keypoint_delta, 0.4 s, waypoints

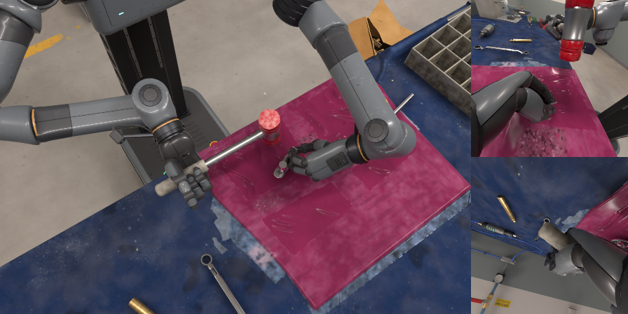R -78 706 260, 38 -26 -89, 31 94 -15, 0, tips 23 57 112, 25 42 67, 6 40 66, -13 36 62. L 138 822 426, -43 71 56, 71 -12 70, 0, tips 16 -40 122, 24 -54 124, 6 -53 123, -14 -43 56. Camera 862, 0 89 45, 100 0 0

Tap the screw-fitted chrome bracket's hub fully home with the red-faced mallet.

R504498498499504499499504499t502511492i500500492m500500493r500501492 L502504498499499501499499501t507462477i499511496m500519488r500500500
